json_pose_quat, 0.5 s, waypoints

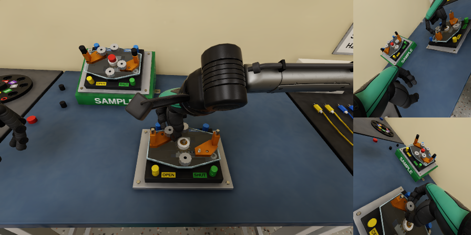R 441 -99 76, 2 0 -100, 98 19 2, 27, tips 15 26 124, 24 68 126, 6 68 125, -9 41 57, -22 41 52. L 428 205 109, 0 0 -100, -77 64 0, 21, tips 15 -28 125, 24 -65 126, 6 -64 126, -10 -40 66, -22 -39 60. Base. Head -16 32. Camera 177 -24 377, 69 -23 -69, -26 -96 6
{"right": {"position": [0.441, -0.099, 0.076], "rotation": [0.009, 0.638, 0.770, 0.004], "gripper": 0.027, "thumb": [0.015, 0.026, 0.124], "index": [0.024, 0.068, 0.126], "middle": [0.006, 0.068, 0.125], "ring": [-0.009, 0.041, 0.057], "little": [-0.022, 0.041, 0.052]}, "left": {"position": [0.428, 0.205, 0.109], "rotation": [0.002, 0.425, -0.905, -0.001], "gripper": 0.021, "thumb": [0.015, -0.028, 0.125], "index": [0.024, -0.065, 0.126], "middle": [0.006, -0.064, 0.126], "ring": [-0.010, -0.040, 0.066], "little": [-0.022, -0.039, 0.060]}, "base": [0.000, 0.000, 0.000], "head": [-0.273, 0.558]}

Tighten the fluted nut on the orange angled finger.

{"right": {"position": [0.442, -0.100, 0.076], "rotation": [0.004, 0.204, 0.979, 0.011], "gripper": 0.031, "thumb": [0.015, 0.024, 0.124], "index": [0.024, 0.070, 0.126], "middle": [0.006, 0.069, 0.125], "ring": [-0.010, 0.040, 0.063], "little": [-0.021, 0.039, 0.057]}, "left": {"rotation": [0.001, 0.425, -0.905, -0.002], "little": [-0.021, -0.039, 0.060]}, "head": [-0.275, 0.556]}
